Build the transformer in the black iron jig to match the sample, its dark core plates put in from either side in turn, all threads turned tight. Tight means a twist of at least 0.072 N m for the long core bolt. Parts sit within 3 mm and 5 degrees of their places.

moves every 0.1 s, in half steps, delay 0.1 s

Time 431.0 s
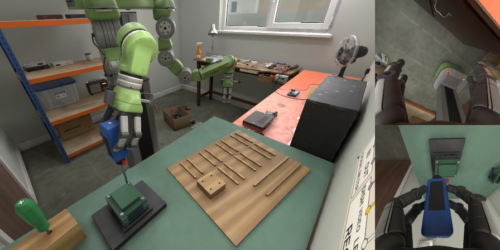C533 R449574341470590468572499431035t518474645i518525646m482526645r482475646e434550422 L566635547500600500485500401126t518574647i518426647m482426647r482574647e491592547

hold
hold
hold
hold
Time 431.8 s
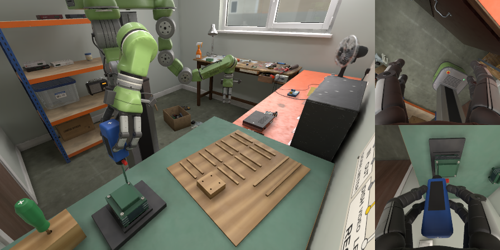C533 R449574341470590468572499431035t518474645i518525646m482526645r482475646e434550422 L566635547500600500485500401126t518574647i518426647m482426647r482574647e491592547

R496520500
hold
hold
hold
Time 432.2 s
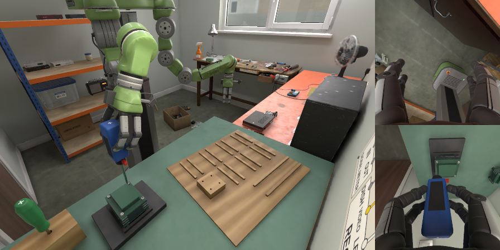C533 R449574341470590468572499431035t518474645i518525646m482526645r482475646e434550422 L566635547500600500485500401126t518574647i518426647m482426647r482574647e491592547

hold
hold
hold
hold
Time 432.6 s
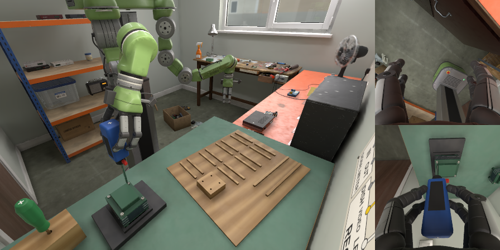C533 R449574341470590468572499431035t518474645i518525646m482526645r482475646e434550422 L566635547500600500485500401126t518574647i518426647m482426647r482574647e491592547

hold
hold
hold
hold
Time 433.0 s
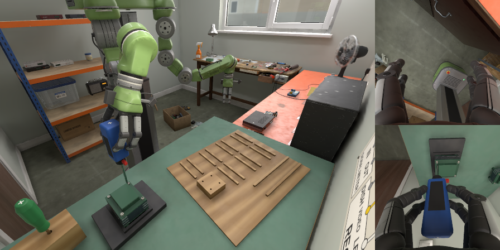C533 R449574341470590468572499431035t518474645i518525646m482526645r482475646e434550422 L566635547500600500485500401126t518574647i518426647m482426647r482574647e491592547

hold
hold
hold
hold
